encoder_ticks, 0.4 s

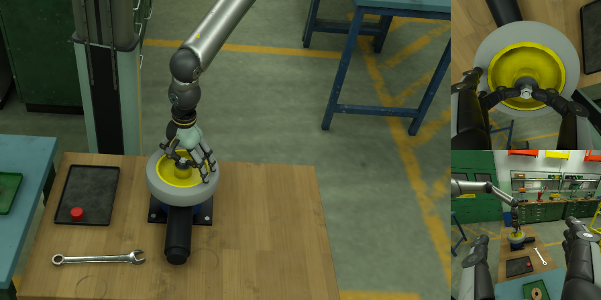R joints 48 48 -24 96 -65 42 138, 559 -124 552, 2 100 -7, 100 -1 8, 126, tips 0 -75 145, 23 74 147, 0 74 147, -23 74 147. L joints 93 68 -118 97 -65 -2 -164, 465 451 170, -1 1 -100, -22 -98 -1, 14, tips 0 18 129, 23 -78 145, 0 -14 130, -23 -77 145. Torso joints 895. Camera 1364 672 1108, -72 -9 -69, -21 97 9
2597,2593,1778,3135,1313,2528,3621,126,0,-75,145,23,74,147,0,74,147,-23,74,147,3107,2816,703,3150,1307,2021,183,14,0,18,129,23,-78,145,0,-14,130,-23,-77,145,895

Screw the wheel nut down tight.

2597,2593,1778,3135,1313,2528,3621,126,0,-75,145,23,74,147,0,74,147,-23,74,147,3094,2818,721,3146,1299,2021,303,17,0,19,129,23,-77,145,0,-16,130,-23,-77,145,895
